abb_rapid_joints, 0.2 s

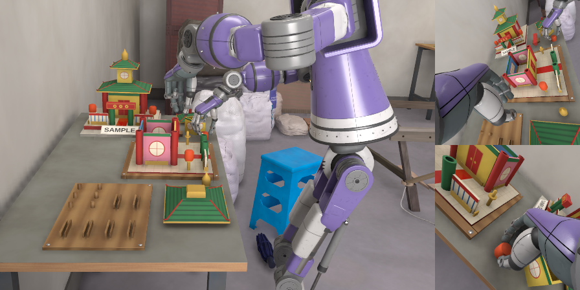R joints 2 46 -7 102 53 -46 -16, 379 -314 813, 0 0 -100, 91 42 0, 28, tips 15 26 125, 24 69 125, 6 69 125, -10 40 66. L joints 86 71 -84 126 76 -48 6, 393 169 1027, 0 -1 -100, -64 77 0, 19, tips 15 -30 124, 23 -64 125, 7 -64 125, -10 -40 66. Torso joints 514. Base. Camera 205 1343 1346, 7 -94 -33, -99 -9 5
T_ROB_R: MoveAbsJ [1.8,46.4,-6.7,101.7,53.1,-46.0,-15.8], vmax, fine, tool0;
T_ROB_R: g_MoveTo 27.5;
T_ROB_R: Set_thumb [14.9,26.2,124.9];
T_ROB_R: Set_index [24.1,68.7,125.3];
T_ROB_R: Set_middle [6.0,68.7,125.4];
T_ROB_R: Set_ring [-9.9,40.1,66.0];
T_ROB_L: MoveAbsJ [86.1,71.0,-84.0,125.8,76.0,-48.0,6.3], vmax, fine, tool0;
T_ROB_L: g_MoveTo 19.2;
T_ROB_L: Set_thumb [14.9,-30.0,123.7];
T_ROB_L: Set_index [23.3,-64.2,125.1];
T_ROB_L: Set_middle [6.7,-64.2,124.8];
T_ROB_L: Set_ring [-9.9,-40.2,65.7];
Set_torso [514.4];
Set_base [0.0,0.0,0.0];

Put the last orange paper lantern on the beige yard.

T_ROB_R: MoveAbsJ [2.2,45.7,-7.5,100.2,53.0,-45.1,-16.8], vmax, fine, tool0;
T_ROB_R: g_MoveTo 8.2;
T_ROB_R: Set_thumb [14.9,32.2,124.9];
T_ROB_R: Set_index [24.1,63.5,125.3];
T_ROB_R: Set_middle [6.0,63.6,125.5];
T_ROB_R: Set_ring [-9.9,40.2,65.3];
T_ROB_L: g_MoveTo 19.5;
T_ROB_L: Set_thumb [14.9,-30.3,123.7];
T_ROB_L: Set_ring [-9.9,-40.3,65.1];
